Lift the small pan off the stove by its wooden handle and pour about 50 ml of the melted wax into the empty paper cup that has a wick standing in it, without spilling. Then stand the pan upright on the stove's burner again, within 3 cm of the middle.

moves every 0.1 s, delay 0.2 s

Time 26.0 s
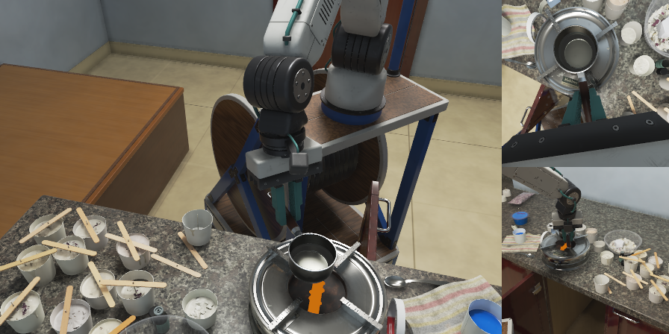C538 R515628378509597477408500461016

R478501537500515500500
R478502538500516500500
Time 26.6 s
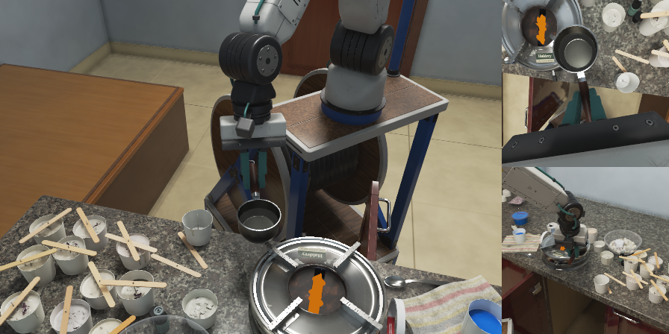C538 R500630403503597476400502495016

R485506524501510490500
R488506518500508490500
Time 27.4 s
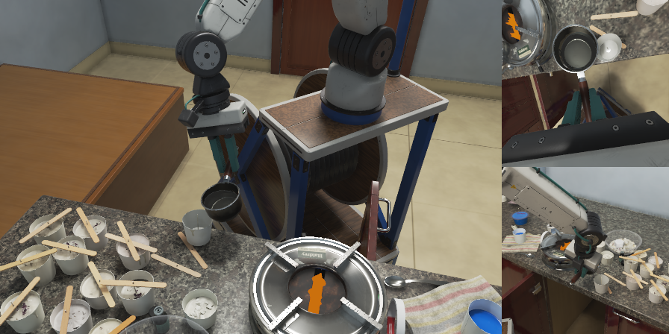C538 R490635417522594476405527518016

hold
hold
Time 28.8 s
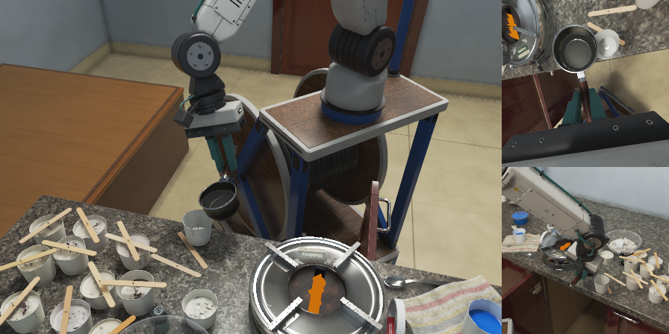C538 R489635418523594476406528519016

hold
R498501500499500497500
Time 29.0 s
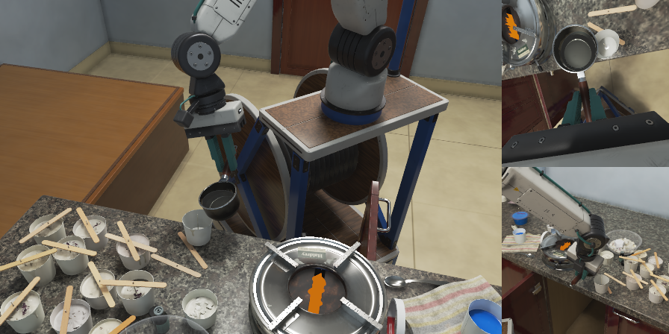C538 R489635418523594476406528519016

R497502499498499494500
R495504500498499491500
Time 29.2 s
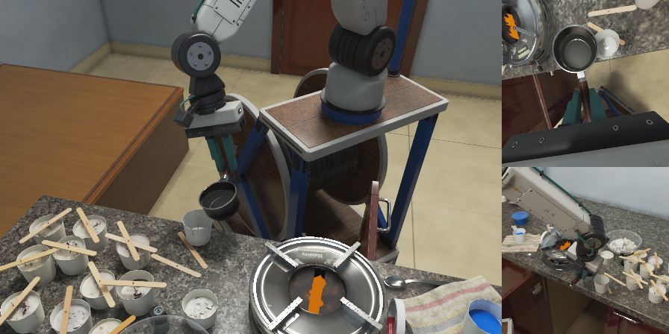C538 R489635418525594475407530519016

R495504501499500489500
R496502500499500488500
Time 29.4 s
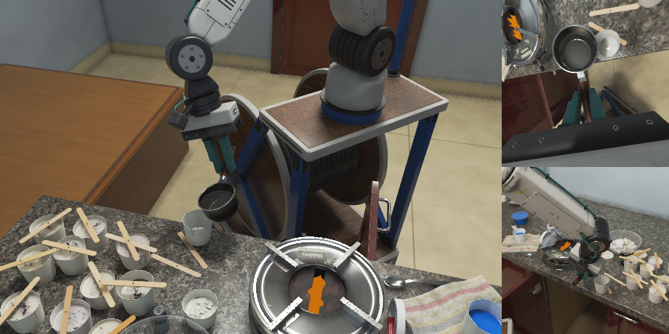C538 R488636418531591475409536518016

R498499500499500488500
R498498500499500490500
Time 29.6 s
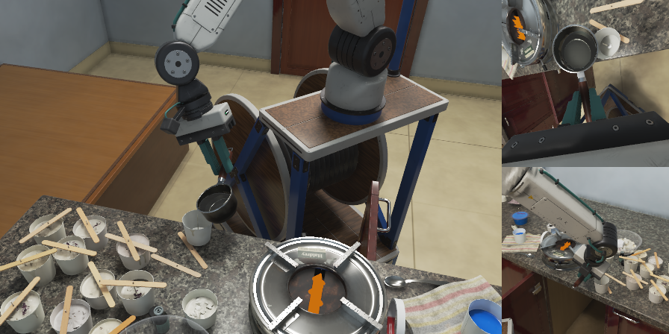C538 R487637418540588474412545518016

R498498500499500493500
R499498500499501495500
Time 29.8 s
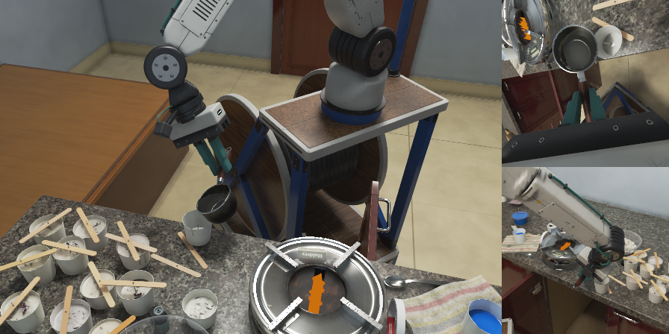C538 R486637418547585474416552518016

R498499500499501495500
R498499500499500494500
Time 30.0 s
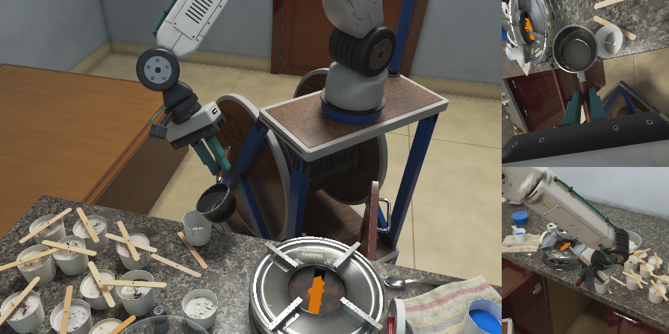C538 R486636418550582474419555518016

R498499500500500494500
R498499501500500494500
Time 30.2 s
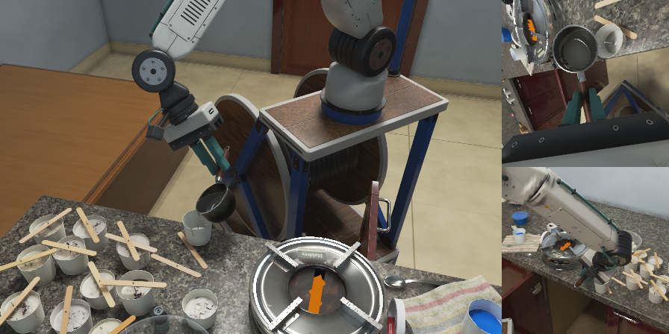C538 R486636418554580473421559518016

R498499501499500494500
R498499500499500494500
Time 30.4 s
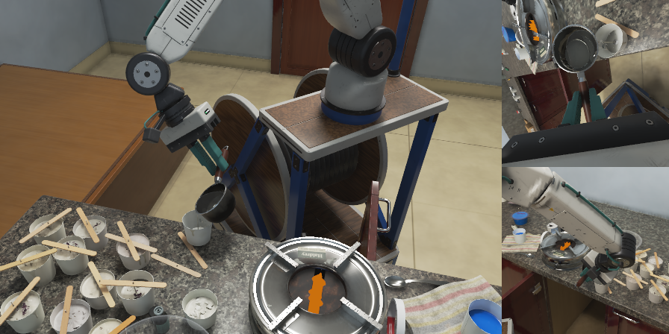C538 R485636418557578474424562518016

R498499500499500493500
R498499500499500493500
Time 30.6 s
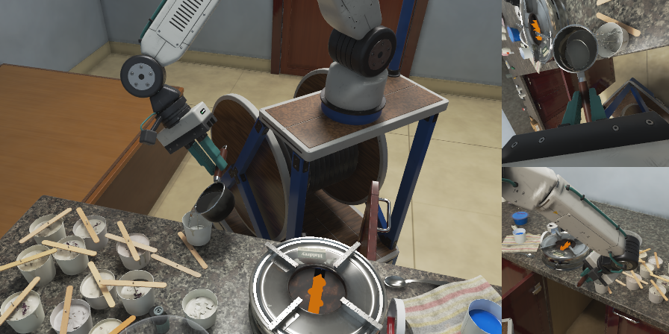C538 R485636418561575473427566518016

R498499500499500493500
R498499500499500493500
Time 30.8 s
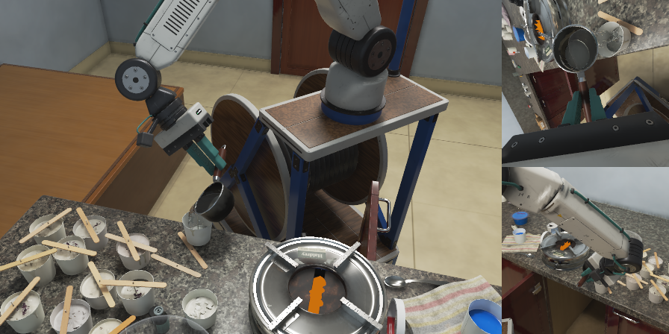C538 R484636418565571473431570517016

R497499500499500493500
R497499500500500492500
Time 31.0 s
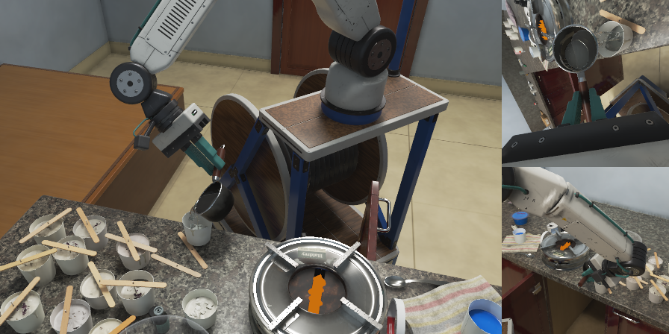C538 R484636418569567473435574517016

R498500500500500492500
R498500500499500494500
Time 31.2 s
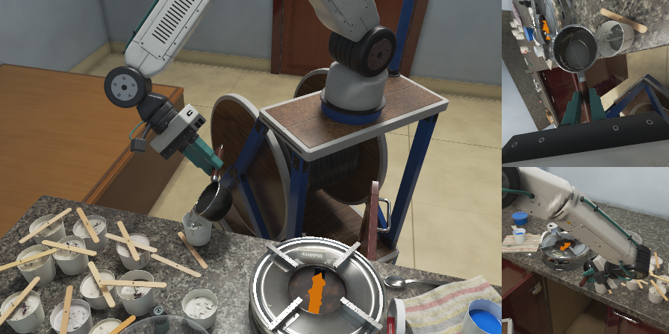C538 R483635418573563473439577517016

R498499501499500495500
R499499501499500496500
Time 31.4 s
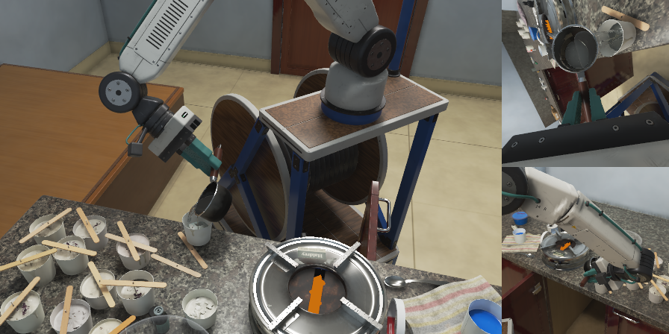C538 R483636418576560473443580517016

R499499500500500497500
R499499500500500498500
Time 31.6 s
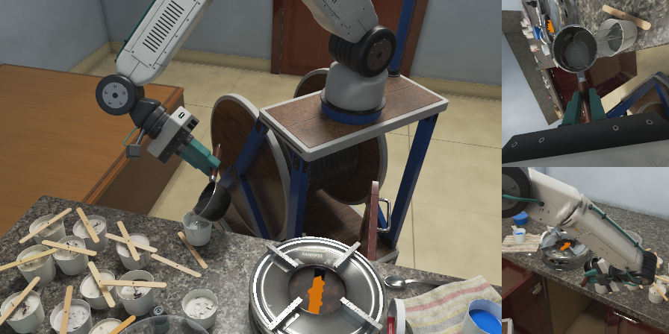C538 R482635418577557473445582517016

R499500500
R499500500
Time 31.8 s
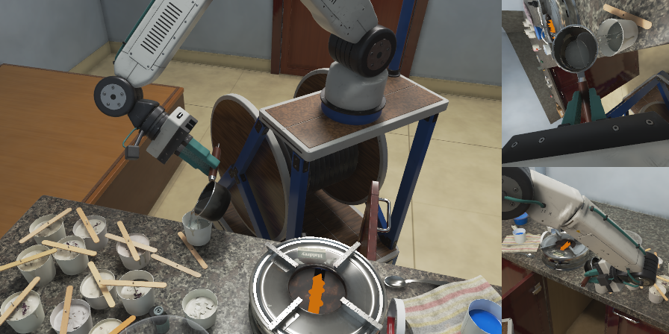C538 R482635418578556473447583517016

R499500500
hold
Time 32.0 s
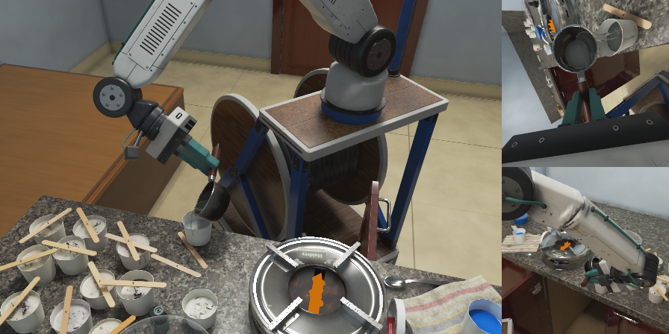C538 R482635418578556473447583517016

R499499500
R500500500500500503500
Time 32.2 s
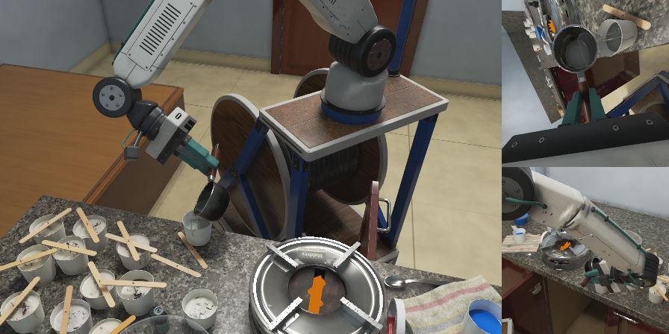C538 R482635418578556473447583517016

R502501500500500508500
R504500500500500512500
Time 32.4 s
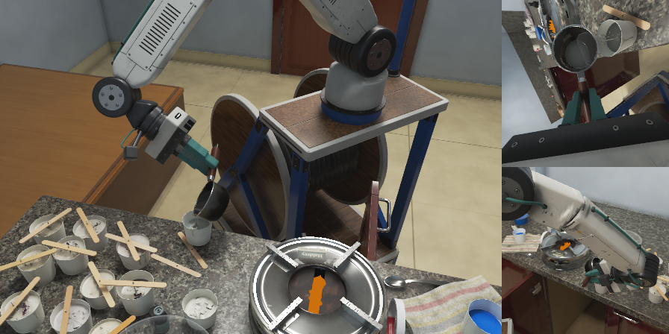C538 R482635418577557473445582517016

R504500500501500514500
R505500500501500515500
